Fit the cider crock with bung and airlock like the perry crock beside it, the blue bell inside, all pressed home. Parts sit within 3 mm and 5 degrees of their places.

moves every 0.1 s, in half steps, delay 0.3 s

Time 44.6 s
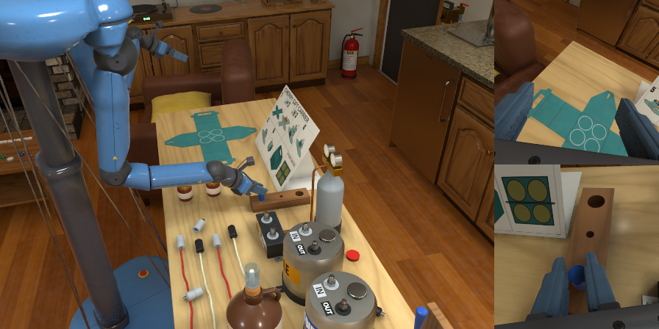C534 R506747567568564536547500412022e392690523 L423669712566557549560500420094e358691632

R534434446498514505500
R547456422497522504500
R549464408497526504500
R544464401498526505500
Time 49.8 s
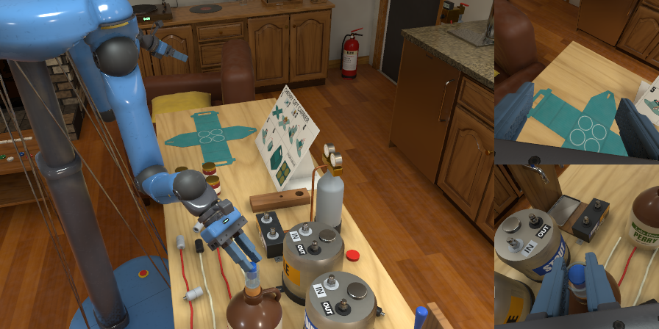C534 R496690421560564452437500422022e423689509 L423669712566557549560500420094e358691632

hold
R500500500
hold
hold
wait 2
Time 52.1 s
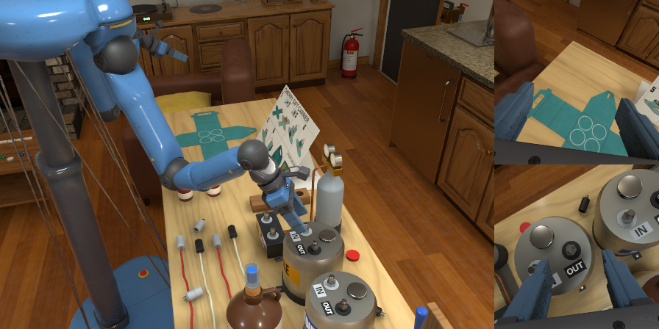C534 R530693461550586493488499401058e442683506 L423669712566557549560500420094e358691632

R580512566500470518500
R582512565499472516503
R579512564496474515500
R579512564495474513500
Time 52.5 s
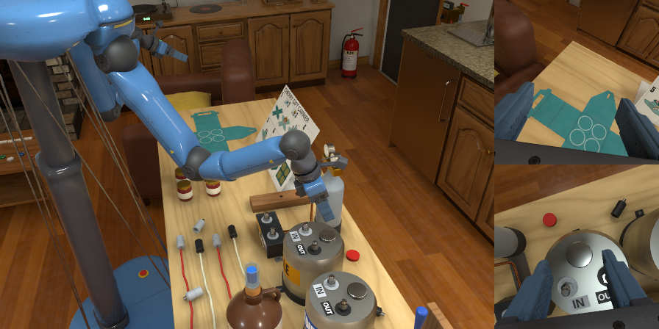C534 R548696475536593504511500401058e459674505 L423669712566557549560500420094e358691632

R575510559496478511500
R568508554497482508500
R552506539498486505500
R534504526499492503500
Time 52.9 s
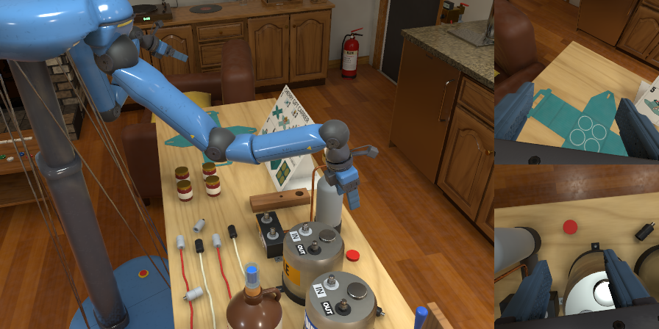C534 R566700490524597508531500405061e475661508 L423669712566557549560500420094e358691632

R517502512
hold
hold
hold
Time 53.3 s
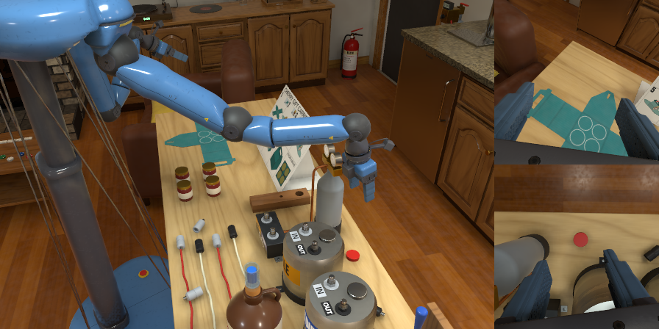C534 R576701498519598508539500408061e487647511 L423669713566557549560500420094e358691632

hold
R500502500500498500500 L500502500
R500508500e500510500 L500510500e500510500
R500518500e500522500 L500520500e501522502
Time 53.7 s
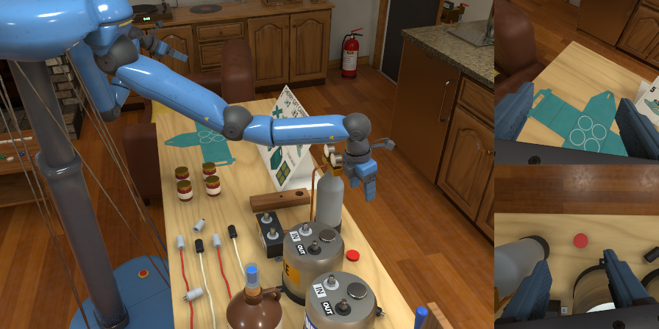C534 R576701498519598508539500408061e487646511 L423669712566557549560500420094e358691632

R500530500e500532500 L500528500e501532502
R500538500e500538500 L500536500e500538500
R500546500e498544501 L500546500e498542496
R500554500e498544501 L500554500e496544491
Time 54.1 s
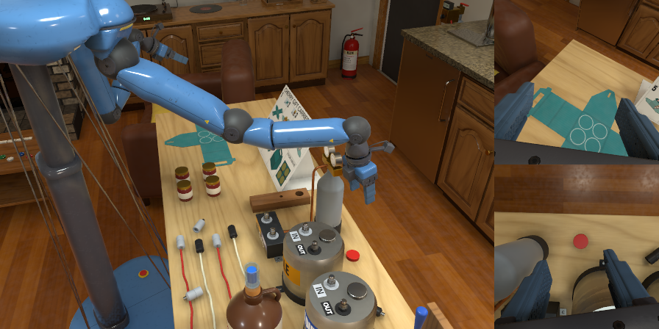C534 R576704498519598509540500408061e487648511 L423672712566557549560500420094e358693632

R500548500e500542500 L500548500e497542495
R499540498e500542500 L499540498e500540500
R499538498e500542500 L497538499e500540500
R498540501e500542500 L498542501e500540500
